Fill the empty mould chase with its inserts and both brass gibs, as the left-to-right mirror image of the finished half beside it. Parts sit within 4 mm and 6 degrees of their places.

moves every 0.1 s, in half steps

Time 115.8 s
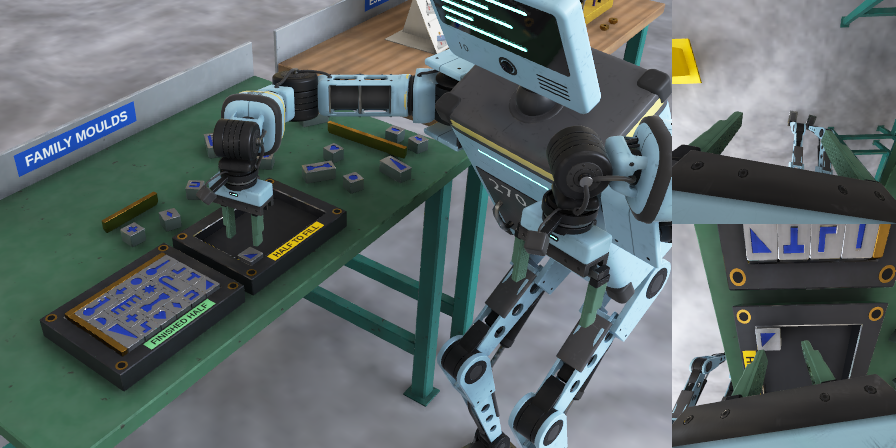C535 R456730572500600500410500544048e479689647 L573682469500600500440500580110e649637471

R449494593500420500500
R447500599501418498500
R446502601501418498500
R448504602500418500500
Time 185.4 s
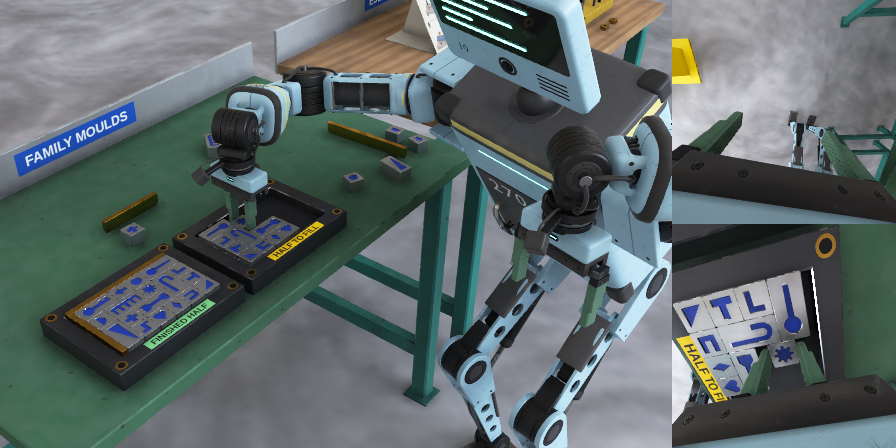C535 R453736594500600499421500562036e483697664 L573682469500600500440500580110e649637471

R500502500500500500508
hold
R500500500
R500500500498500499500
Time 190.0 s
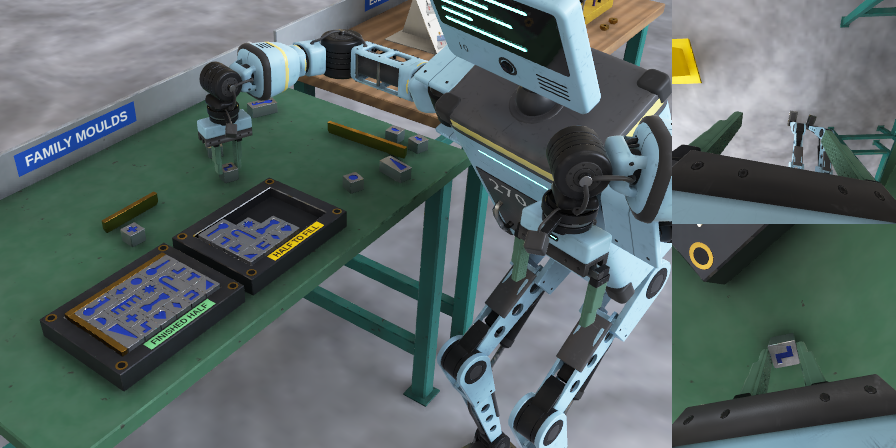C535 R438741654500600499414499449035e503689697 L573682469500600500440500580110e649637471

R500466500500502500500
R503444493500512500500
R513430480500522500500
R531438455500532500500
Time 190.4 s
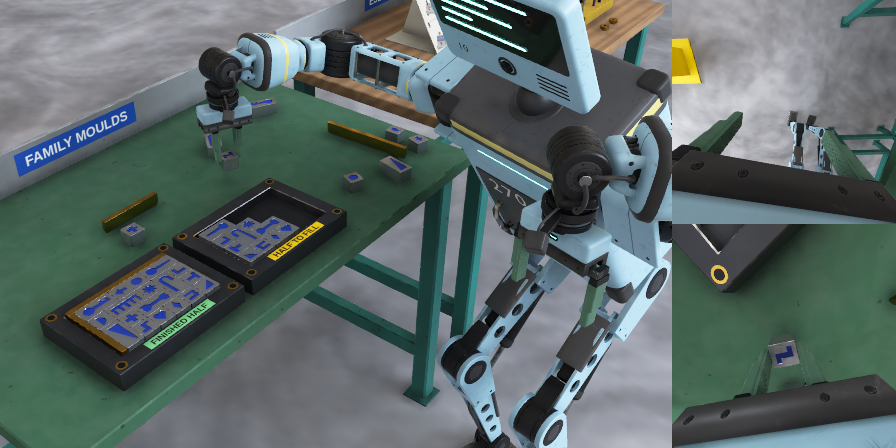C535 R439732653500600499411500455035e502688696 L573682469500600500440500580110e649637471

R549458430500542500500
R558476419500544500500e489498491
R562488416500544500500e485498485
R563494414500546500500e479502478
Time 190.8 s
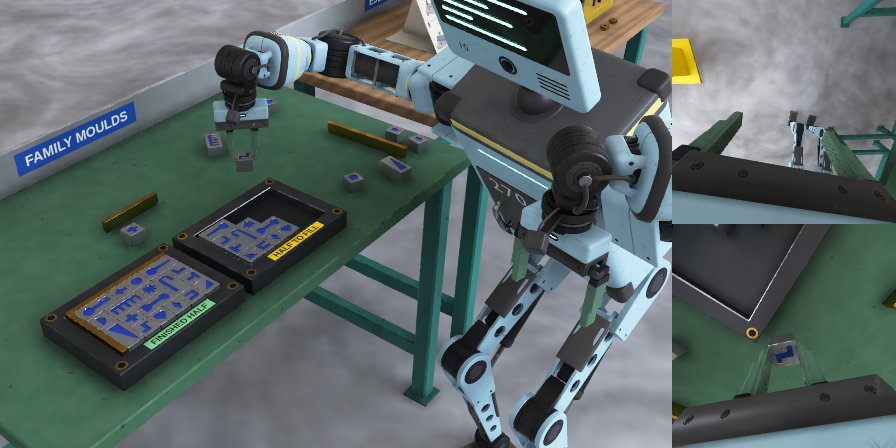C535 R452724635499600499401499488035e500688694 L573682469500600500440500580110e649637471

R563498414498546499500
R563500414498544499500
R563500414501546498500
R563502414501546498500
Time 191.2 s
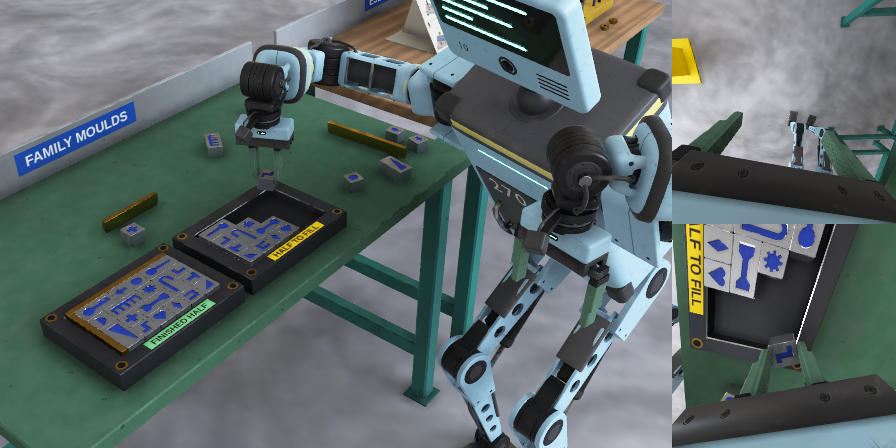C535 R464724619499600500402500518035e493690686 L573682469500600500440500580110e649637471

R560504415500544500500
R556504424500544500500
R548504436498542499500
R534504454498532499500e483504464
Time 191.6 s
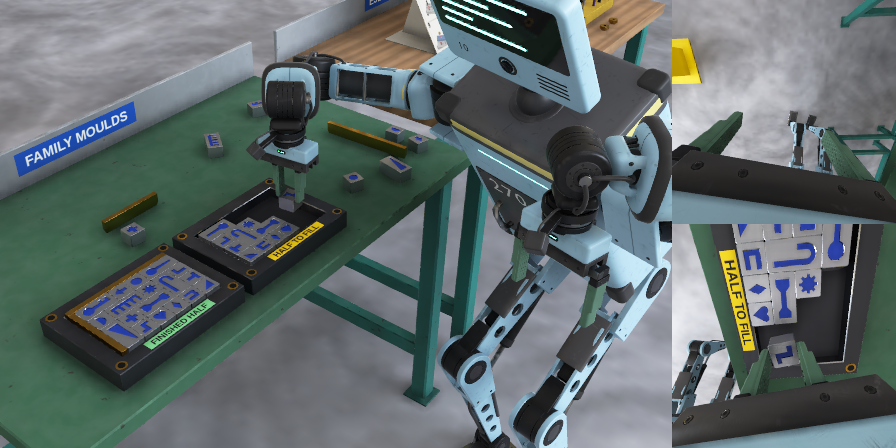C535 R478725600500600500415500553035e486694674 L573682469500600500440500580110e649637471

R522504470500522500500e488498473
R511500485500512500500
R504498495500504500500
hold
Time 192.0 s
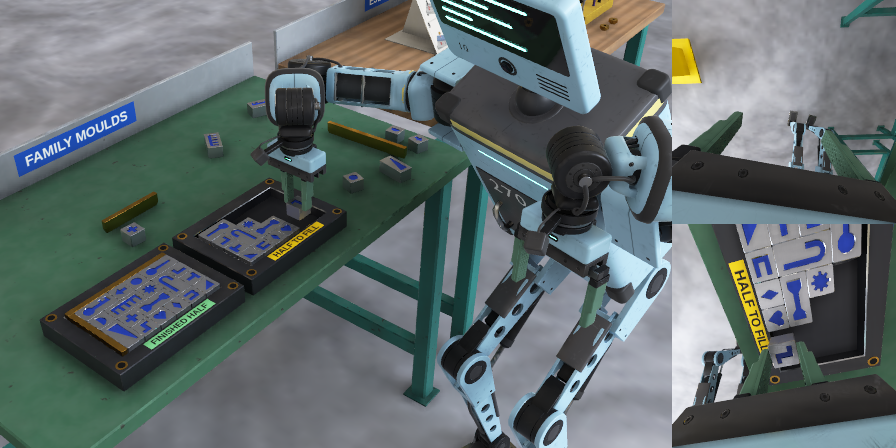C535 R481726596500600500422500562035e485694670 L573682469500600500440500580110e649637471

R500498500
R498500499
R498510499
R500520500
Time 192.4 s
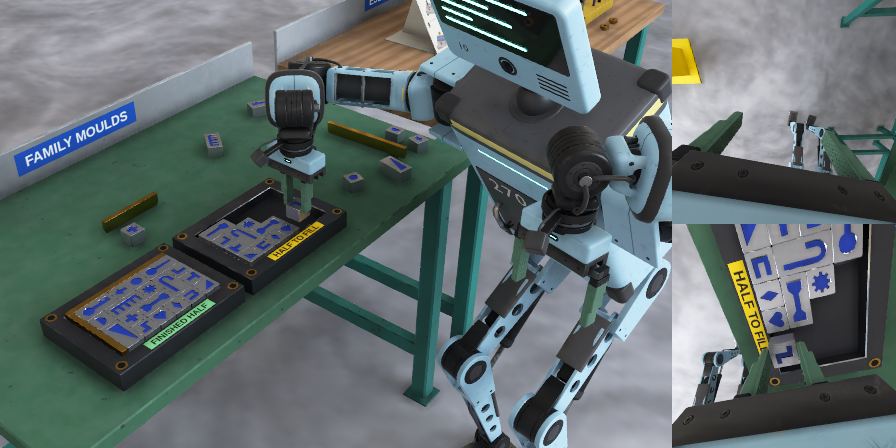C535 R481727596500600500422500562035e485694670 L573682469500600500440500580110e649637471

R500530500
R500538500
R501532498
R502522495
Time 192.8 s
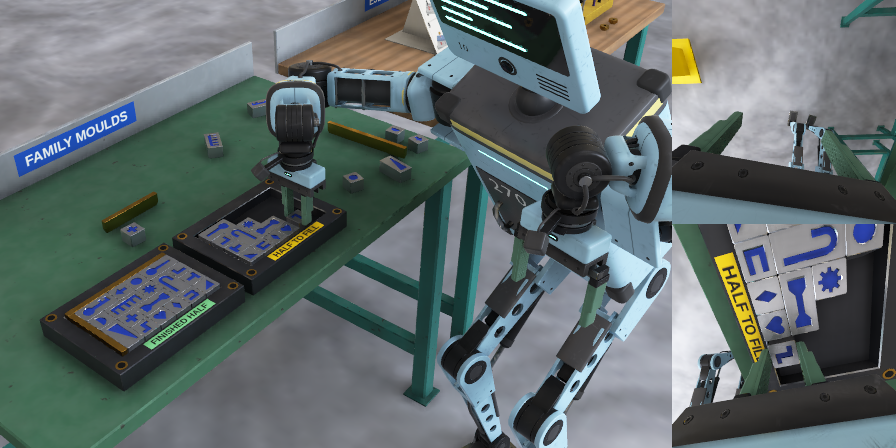C535 R481735595500600500422500562035e486697671 L573682469500600500440500580110e649637471

R501512492
R501506494
R500502496
R501502498500500500510
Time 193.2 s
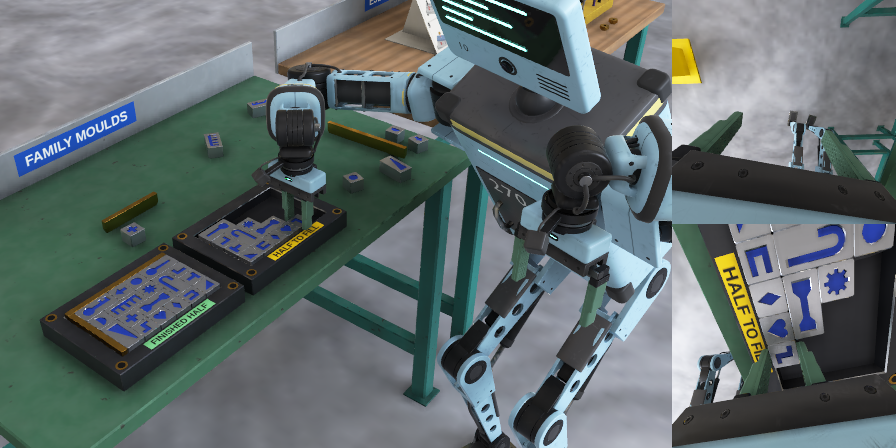C535 R481736594500600500422500562035e485698670 L573682469500600500440500580110e649637471

R501502498500500500508
hold
hold
R499496502
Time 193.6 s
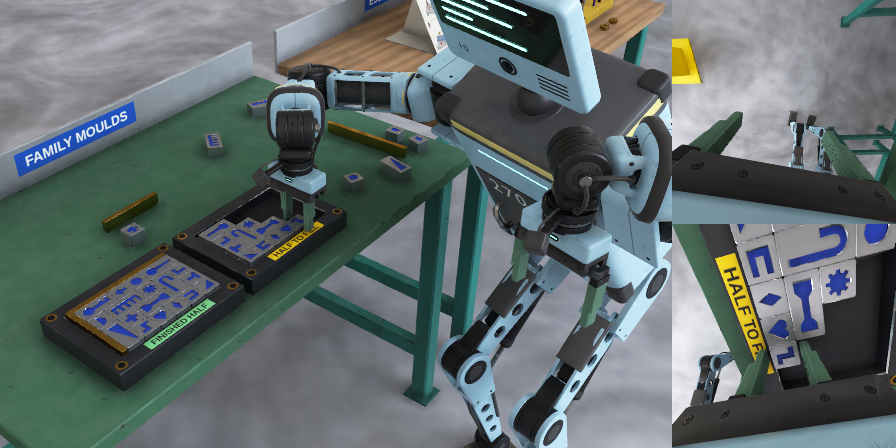C535 R481736594500600500422500562043e485698670 L573682469500600500440500580110e649637471

R499486502
R497474503
R482470505
R463472510500502500505
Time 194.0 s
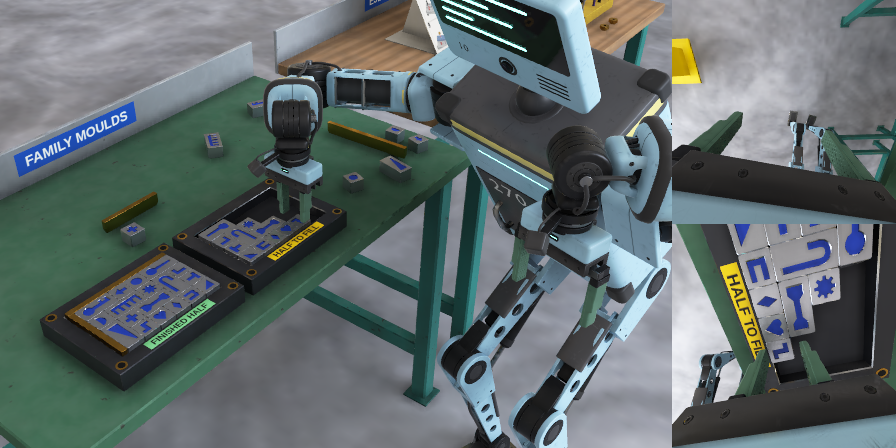C535 R478731595500600500422500562043e485696670 L573682469500600500440500580110e649637471

R435478519
R412486524500502500500
R401492526
R398496527499502502500
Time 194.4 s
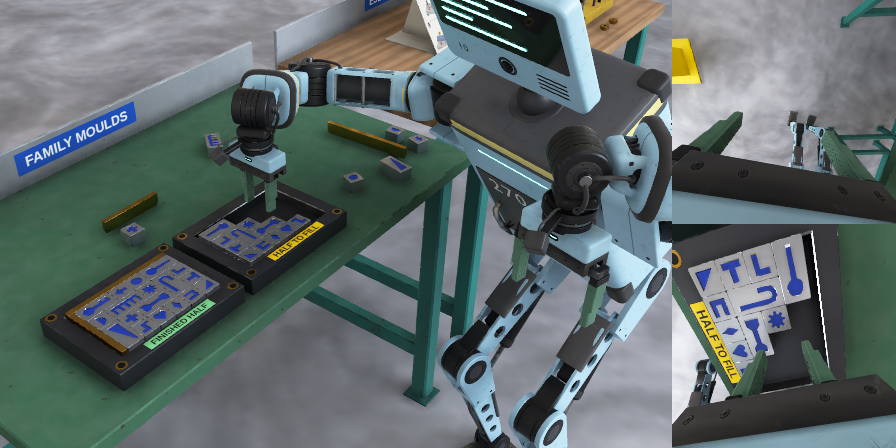C535 R459728600500600500423501563048e485695670 L573682469500600500440500580110e649637471

R397498528499504502500
R397500528e491490481
R398502527
R398504527501502503500
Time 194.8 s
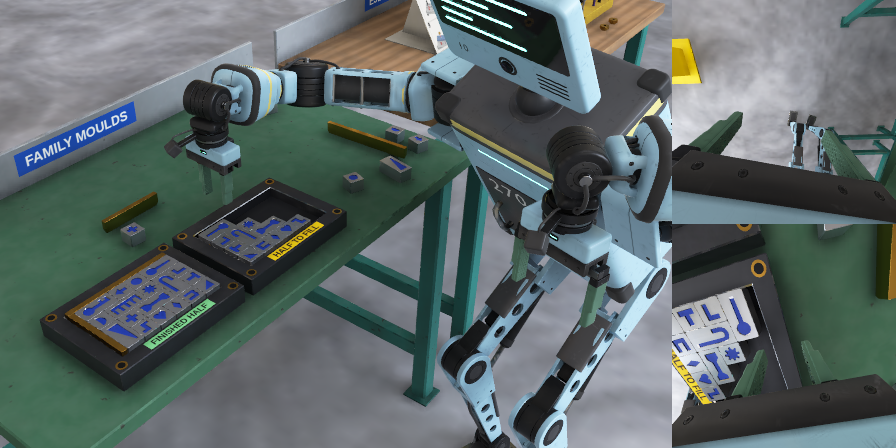C535 R436728606500600499424501565048e483693666 L573682469500600500440500580110e649637471

R398506527
R401508526499502502500
R409508523499504502500
R420508521
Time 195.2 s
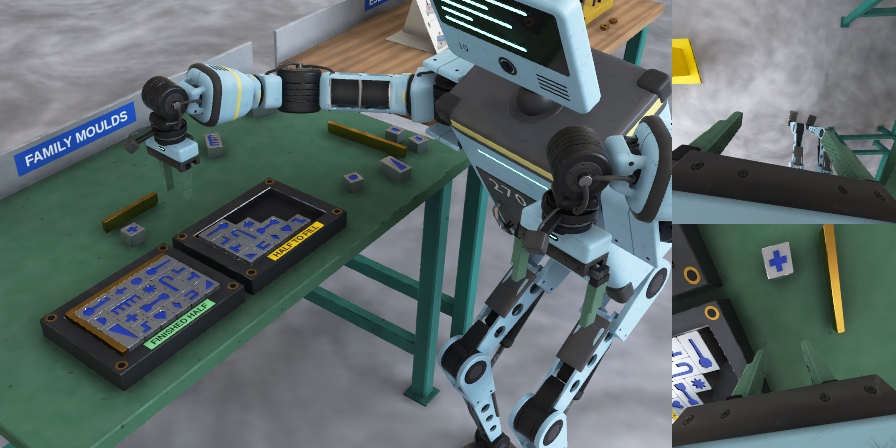C535 R418729611501600498425502567048e480691655 L573682469500600500440500580110e649637471

R442506516
R463504510
R480502504
hold
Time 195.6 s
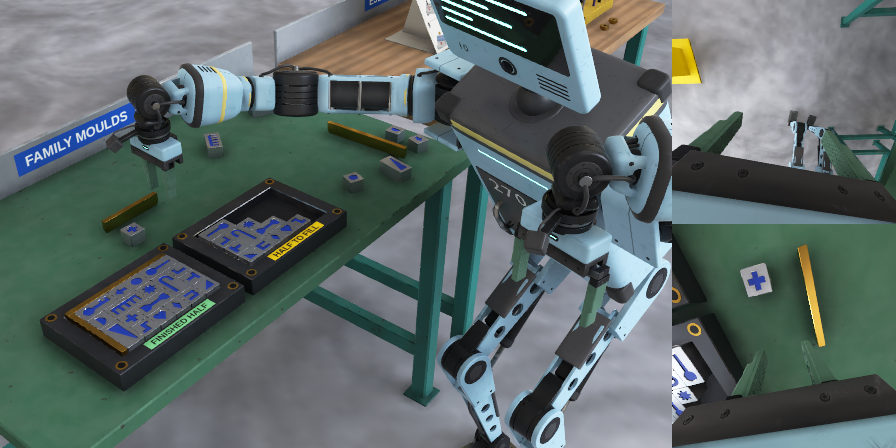C535 R409730614500600498426501567048e478689646 L573682469500600500440500580110e649637471

R500500500502500501500
hold
B501500500
B509504500
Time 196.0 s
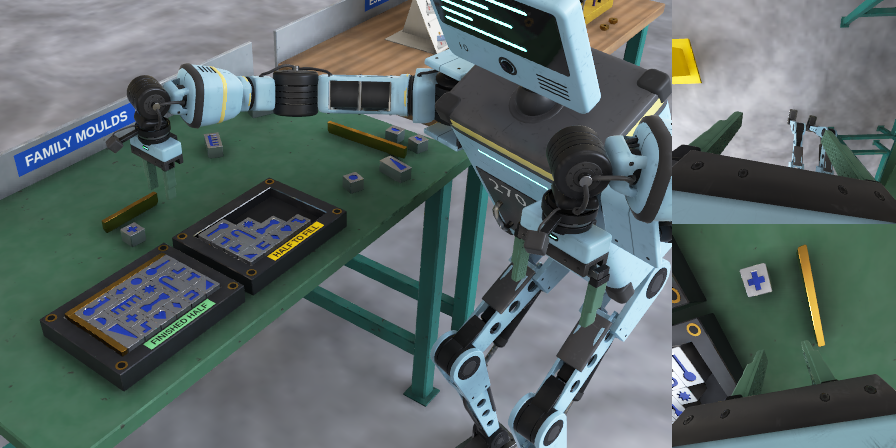C535 R409730613500600499426501567048e478689645 L573682469500600500440500580110e649637471

B523510499
B536515499
B544517499
B542517499
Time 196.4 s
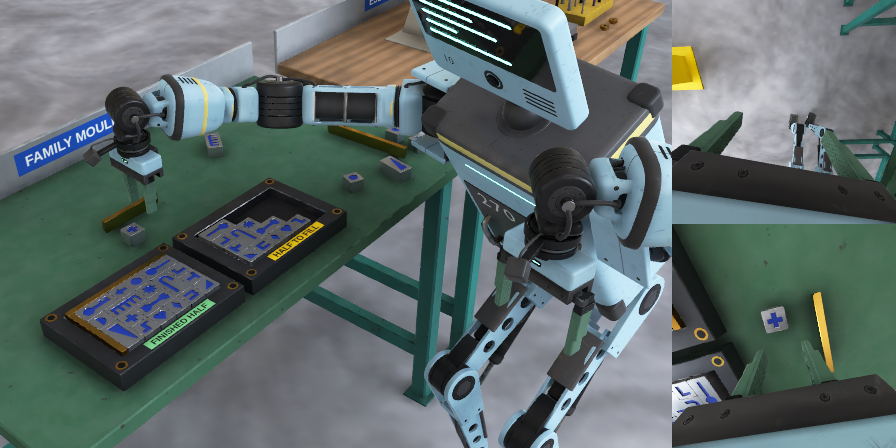C535 R399730599500600499426501567048e471689633 L563682453500600500440500580110e641637458

R499500502 B532513499
B517507500
hold
hold
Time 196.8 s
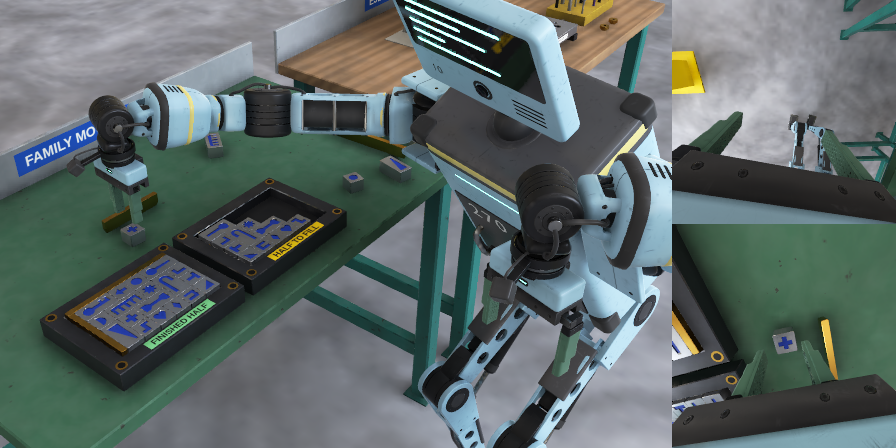C535 R396730593500600499426501567048e465689624 L559682447500600500440500580110e636637449

hold
hold
hold
hold
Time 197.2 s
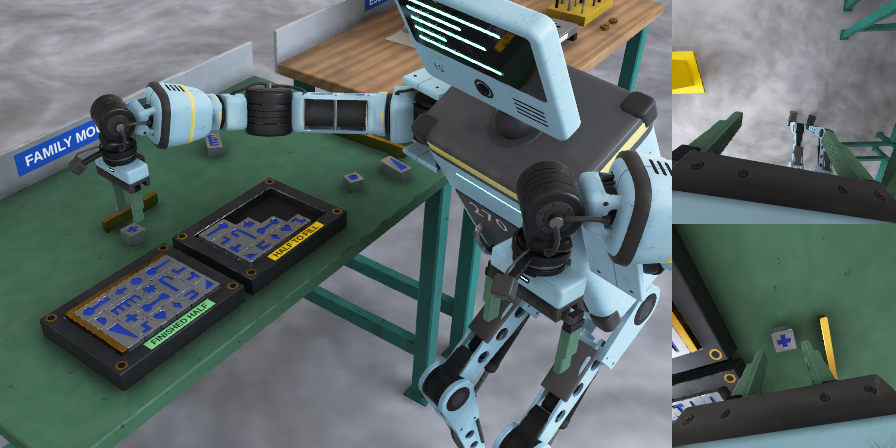C535 R396730593500600499426501567048e466689625 L560682448500600500440500580110e636637450

hold
R500510500
R498520499
R498526499
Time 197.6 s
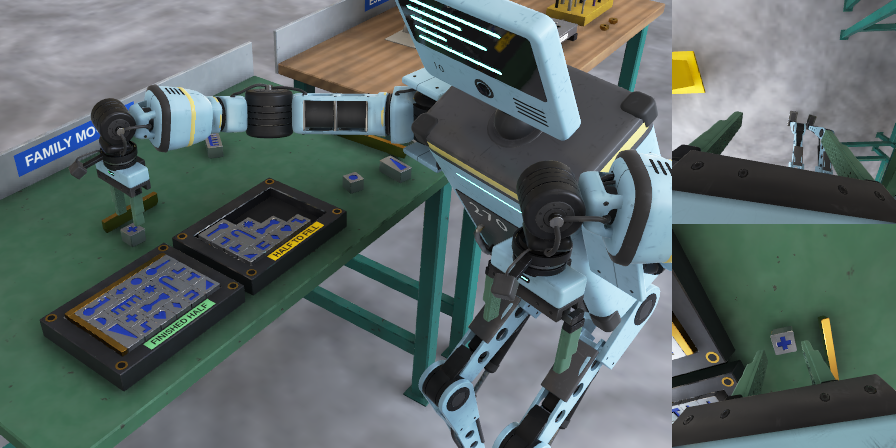C535 R396732593500600499426501567048e466690625 L560682448500600500440500580110e636637450

R498528499
R500530500
R500530500
R500522500
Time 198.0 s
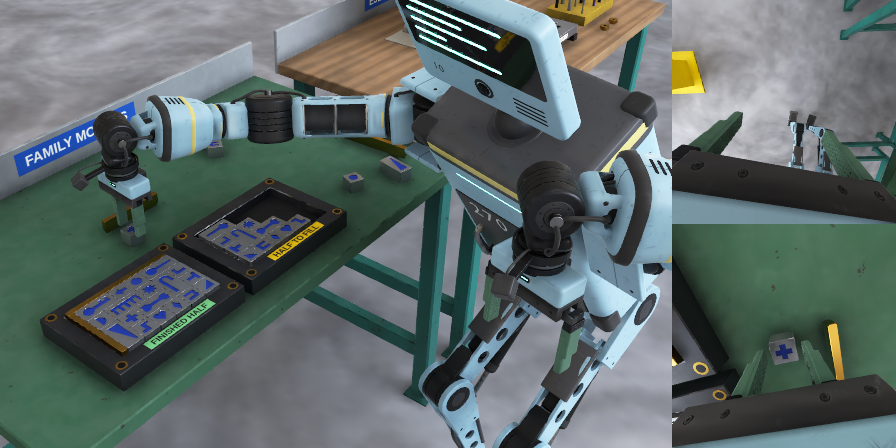C535 R396739593500600499426501567048e466693625 L560682448500600500440500580110e636637450

R501512498500500500460
R500504500500500500460
R500500500500500500460
R500500500500500500490
R500498500500500500490
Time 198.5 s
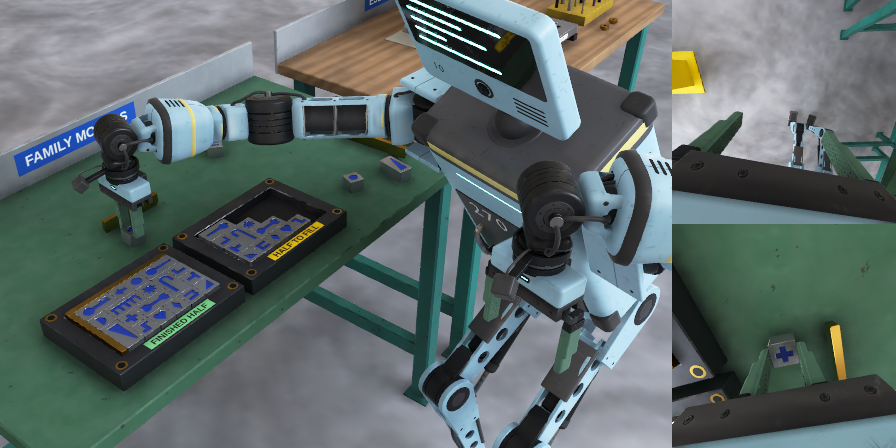C535 R396740593500600499426501567035e466693625 L560682448500600500440500580110e636637450

R500484500500500500490
R502466501
R511444500
R522430501
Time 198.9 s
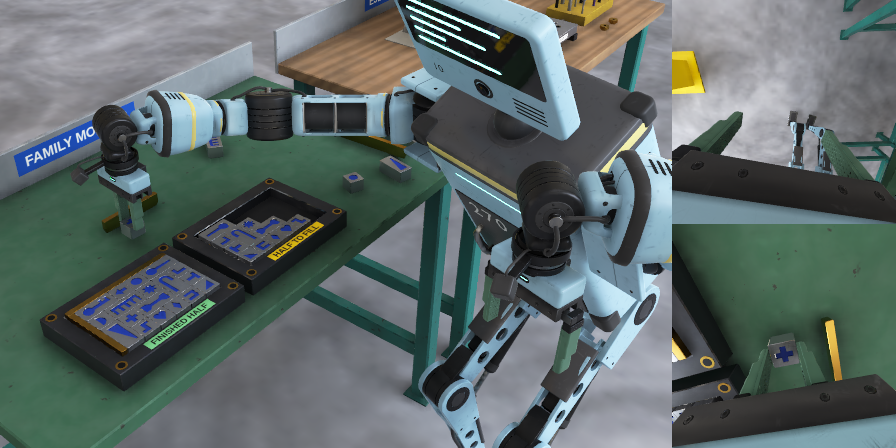C535 R397734593500600499426501567035e466691626 L559682448500600500440500580110e636637450

R541442505498498499500
R564464509
R578478513500498500500
R591486512
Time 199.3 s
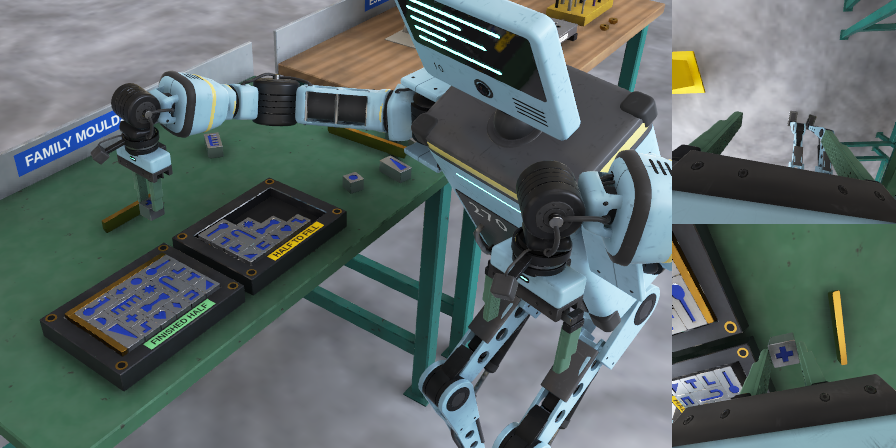C535 R407725595500600499425500566035e469691641 L559682448500600500440500580110e636637450

R604492514499498497500
R610494514499498497500
R612496515499498497500
R613500516
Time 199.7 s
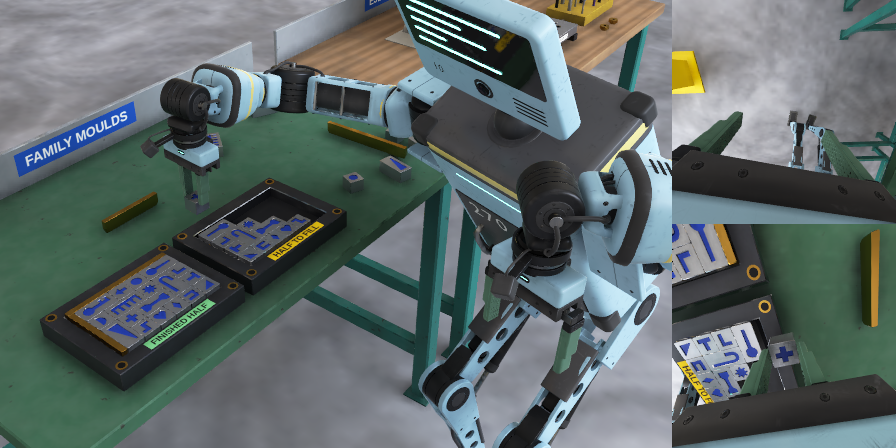C535 R433724598499600499424500565035e477692659 L559682448500600500440500580110e636637450

R612502515501498498500
R612502515501496498500
R610504514
R597506513498498499500
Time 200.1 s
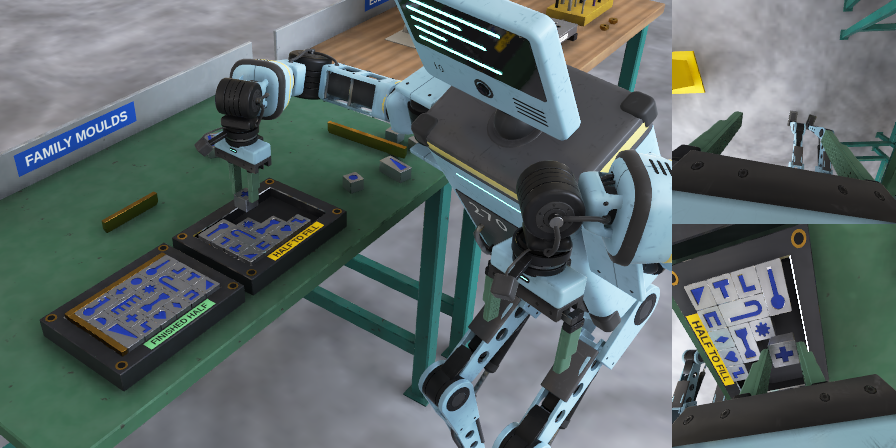C535 R454724601499600500423500563035e486689671 L559682448500600500440500580110e636637450

R581506510
R557504506499498497500
R536502503
R517500501
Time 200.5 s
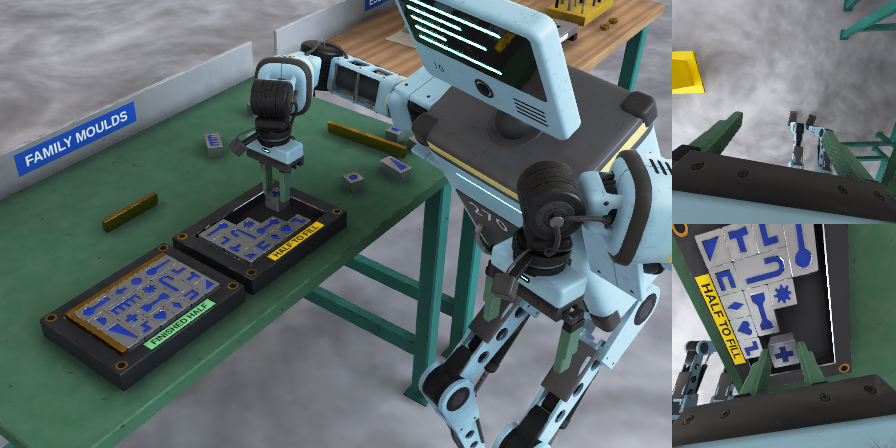C535 R470726603500600499422500562035e491687677 L560682448500600500440500580110e636637450

hold
hold
R500510500
R502522501
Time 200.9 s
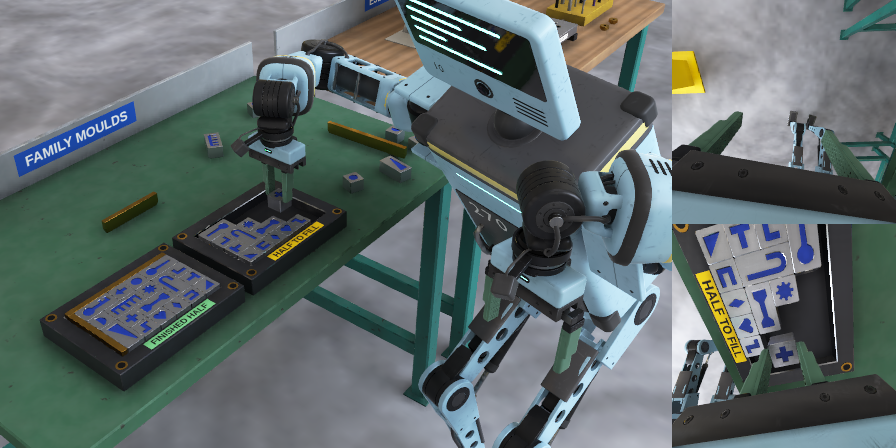C535 R471727604500600499422501562035e491687677 L560682448500600500440500580110e636637450

R502530501502500501500
R500536500
R499532497
R497522497
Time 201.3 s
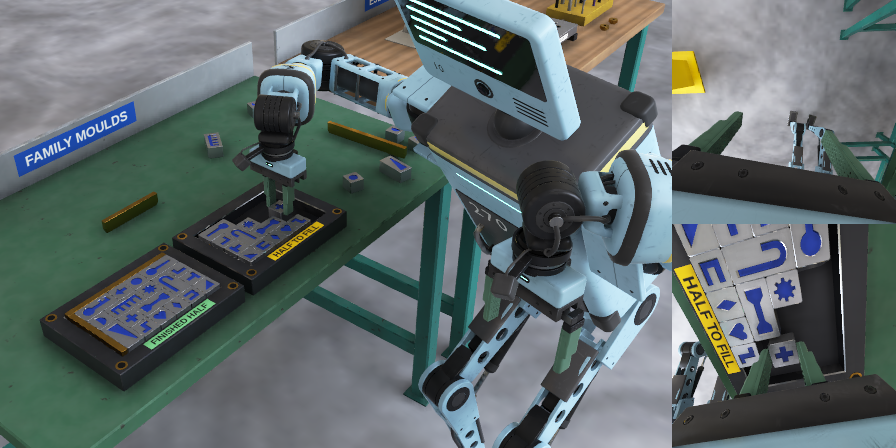C535 R471734604500600500422500562035e492688678 L559682448500600500440500580110e636637450

R498512495
R497506497
hold
R498502499500500500510
